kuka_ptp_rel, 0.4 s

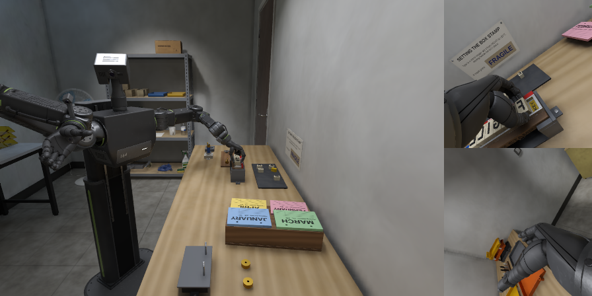R joints 20 128 -9 142 -138 76 35, 437 -428 408, 99 -15 2, -13 -92 -38, 81, tips 13 -10 103, 18 89 104, 3 90 105, -11 90 102, -24 88 86. L joints 87 94 -99 129 43 -61 83, 443 403 109, 15 -8 -98, -85 -52 -9, 26, tips 13 -20 104, 20 -58 105, 5 -59 105, -8 -36 47, -18 -35 43. Torso joints 686. Base. Camera 1015 -708 566, -49 82 -29, 86 52 0

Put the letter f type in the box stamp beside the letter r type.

R: PTP_REL {A1 0.14, A2 0.02, A3 -0.09, A4 0.06, A5 0.02, A6 -0.01, A7 -0.01}
L: PTP_REL {A1 0.02, A2 -0.14, A3 0.64, A4 -1.60, A5 3.82, A6 0.05, A7 -2.52}
L: GRIP(11.3)
L: SET_thumb({thumb_x -0.8, thumb_y 3.5, thumb_z 1.2})
L: SET_index({index_x 0.9, index_y -2.1, index_z 0.6})
